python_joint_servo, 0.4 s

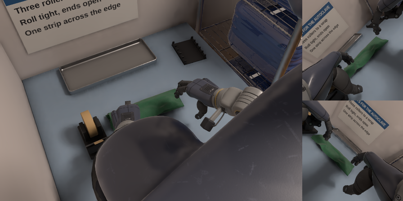R joints -26 -18 -2 118 -18 -46 20, 408 -64 917, 33 8 -94, 91 23 34, 72, tips 15 3 124, 23 90 125, 6 91 126, -10 41 66, -21 39 59. L joints -5 -16 -3 118 9 -51 -13, 417 115 909, 25 -8 -96, -92 30 -26, 76, tips 15 -2 124, 23 -92 125, 7 -93 125, -10 -40 67, -22 -39 60. Torso joints 660. Base. Camera -54 265 1643, 57 -25 -78, -44 -90 -3
right.servo_j([-0.457, -0.307, -0.042, 2.059, -0.310, -0.796, 0.350])
right.gripper.move(0.072)
right.move_thumb(0.015, 0.003, 0.124)
right.move_index(0.023, 0.090, 0.125)
right.move_middle(0.006, 0.091, 0.126)
right.move_ring(-0.010, 0.041, 0.066)
right.move_little(-0.021, 0.039, 0.059)
left.servo_j([-0.094, -0.279, -0.056, 2.060, 0.156, -0.883, -0.224])
left.gripper.move(0.076)
left.move_thumb(0.015, -0.002, 0.124)
left.move_index(0.023, -0.092, 0.125)
left.move_middle(0.007, -0.093, 0.125)
left.move_ring(-0.010, -0.040, 0.067)
left.move_little(-0.022, -0.039, 0.060)
torso.move(0.660)
base.move(0.000, 0.000, 0.000)

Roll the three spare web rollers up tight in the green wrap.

right.servo_j([-0.462, -0.289, -0.025, 2.056, -0.265, -0.817, 0.306])
right.gripper.move(0.037)
right.move_thumb(0.015, 0.021, 0.124)
right.move_index(0.023, 0.070, 0.125)
right.move_middle(0.006, 0.071, 0.126)
right.move_ring(-0.010, 0.041, 0.065)
left.servo_j([-0.095, -0.296, -0.055, 2.045, 0.168, -0.815, -0.231])
left.gripper.move(0.039)
left.move_thumb(0.015, -0.021, 0.124)
left.move_index(0.023, -0.073, 0.125)
left.move_middle(0.007, -0.073, 0.125)
left.move_ring(-0.010, -0.041, 0.067)
left.move_little(-0.021, -0.039, 0.060)
